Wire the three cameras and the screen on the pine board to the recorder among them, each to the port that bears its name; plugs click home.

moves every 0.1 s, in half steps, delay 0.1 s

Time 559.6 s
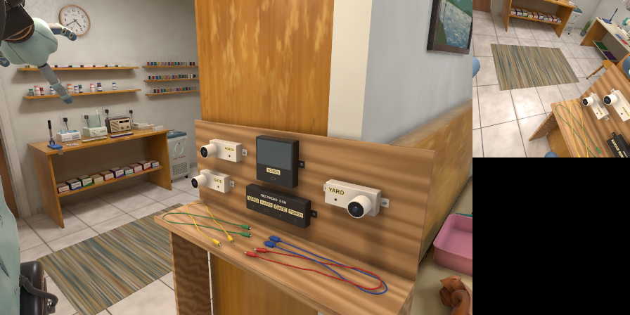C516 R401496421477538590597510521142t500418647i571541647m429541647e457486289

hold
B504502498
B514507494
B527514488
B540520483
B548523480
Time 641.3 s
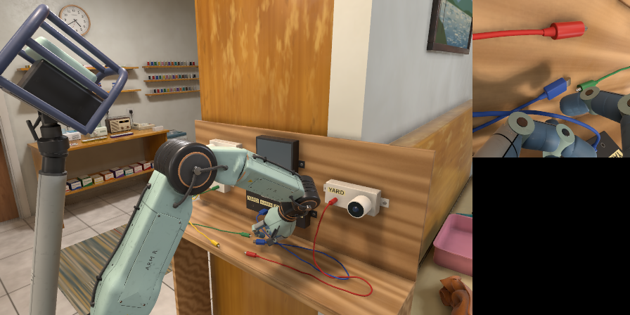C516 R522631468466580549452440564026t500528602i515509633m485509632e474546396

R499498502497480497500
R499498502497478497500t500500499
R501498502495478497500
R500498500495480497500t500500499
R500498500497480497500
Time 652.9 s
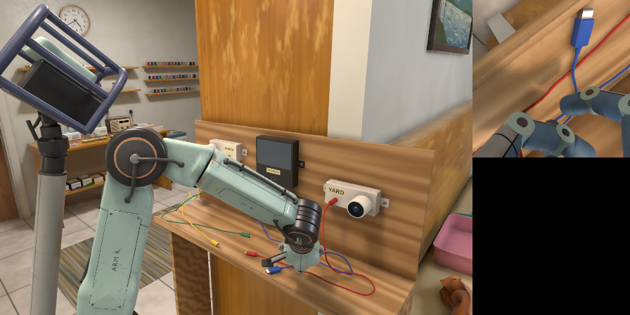C516 R540629428515582556521442579027t500529602i515509632m484509633e454536383

R463494538500538500500
R464496541501538502500t500500499
R461496546501540502500
R463496546499538502500
R469496544500534500500
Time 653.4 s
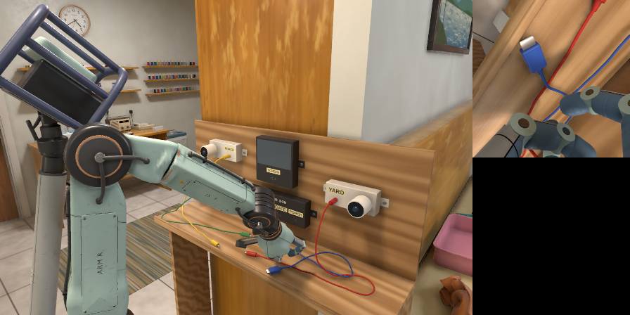C516 R530627438533582546548443566027t500528602i515509632m484509633e440534376

R474496541500530500500
R474498541501530502500t500500501
R474498541501530502500
R475500542502530499500
R473498545502532499500
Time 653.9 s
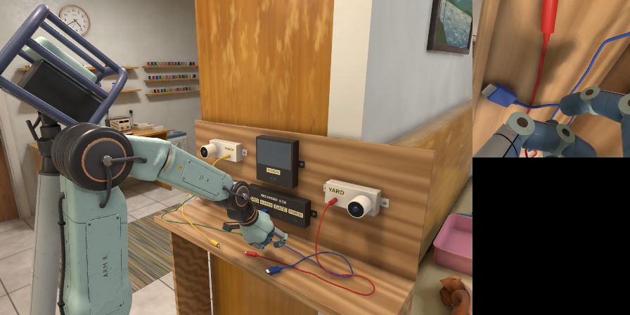C516 R522627449545582535565443551027t500529602i515509632m484509633e441533372

R471498552500536500500
R469498559500540500500t500500499
R467498561502542499500
R467500559502540499500
R469502559500538500500
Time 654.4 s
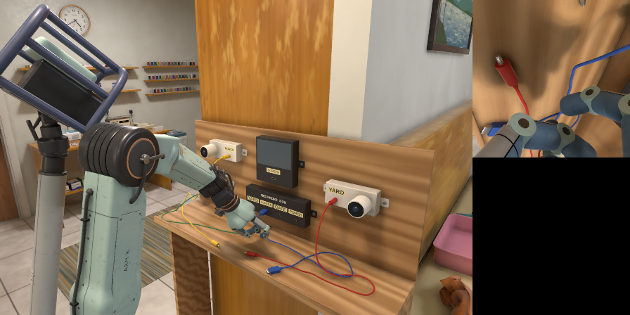C516 R514626463554582518578443526027t500528602i515509632m484509633e450535380

R469504559501538502500
R471504558502538501500t500500501
R472504556500538500500
R472504554500538500500
R473506553500540500500
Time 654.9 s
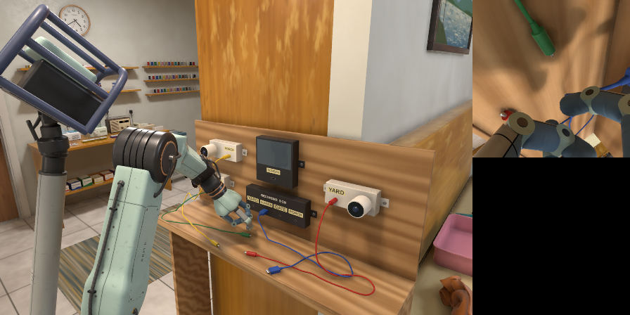C516 R506627478557582498582443497027t500529602i515509632m484509633e455541400

R476508548500538500500
R479508543500536500500t500500499
R483508536500536500500
R489510526500534500500
R494512516500526500500
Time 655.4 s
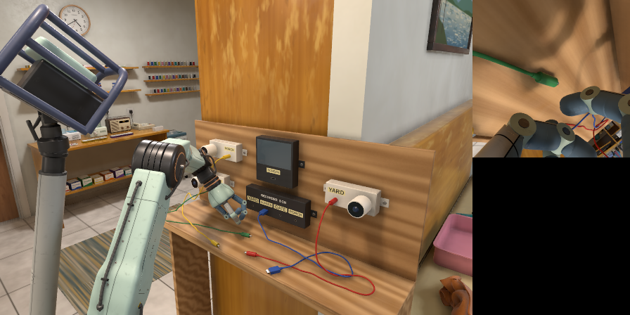C516 R500628490553582478576443469027t500528602i515509632m484509633e455553421

R496508507500516500500
R499502502500508500500t500500501
hold
hold
R505516496502496499500
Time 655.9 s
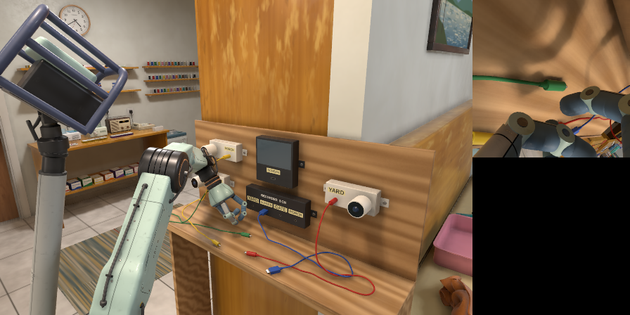C516 R499630492549582470570442458027t500529602i515509632m484509633e456558427

R510532493502492499500
R510540493500492500500t500500499
R507540496500494500500t500500498
R503534497
R502524499t500499500
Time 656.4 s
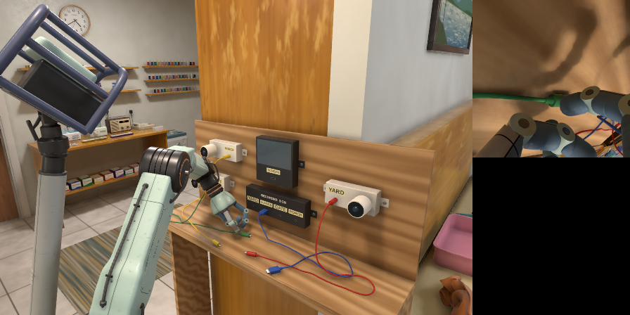C516 R501638491551582473572443462027t500529601i515509632m484509633e456558426

R500514500t500500501
R500504500
Rt500500501
hold
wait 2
Rt500500499i491495502m509495502
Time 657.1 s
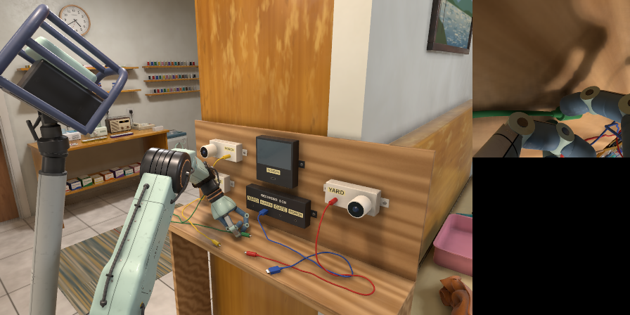C516 R501641491551582474572443462026t500528602i515509632m484509633e457558427

Ri488493496m512493496
Rt500500499i488493495m512493495
Ri486492489m514492489
Ri485494486m515493486
Rt500500501i485496487
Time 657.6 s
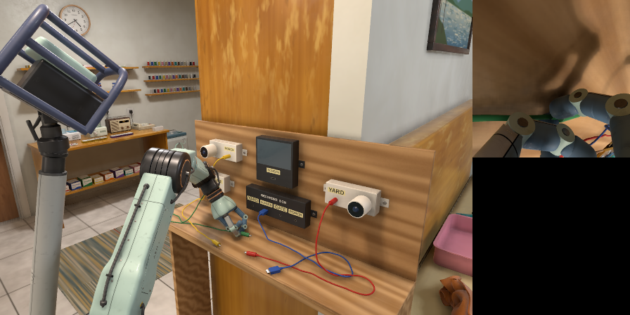C516 R501641491551582474572443462014t500528601i508501631m491502631e457558427

Ri486498489m514497489
Ri486500491m514499491
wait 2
R496478499
R493454498500498500500
R492434494504492501500
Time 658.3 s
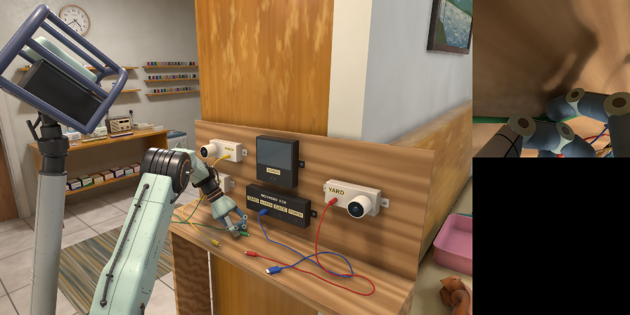C516 R500640491551582474572443462014t500528602i508499628m491500629e456558426

R495428489508484500500
R502432485510476499500
R506442486513468501500
R513454486515466500500
R517464485516466500500
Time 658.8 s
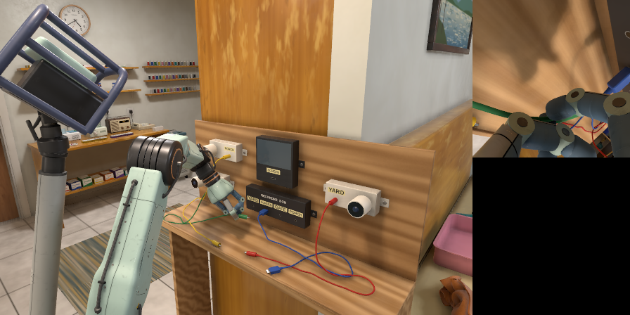C516 R500622489554583490579445471014t500528602i508499628m491500629e455547412

R518474484516466500500
R520478484516466500500
R520484484515466500500
R523488485515466500500
R523492485515466500500
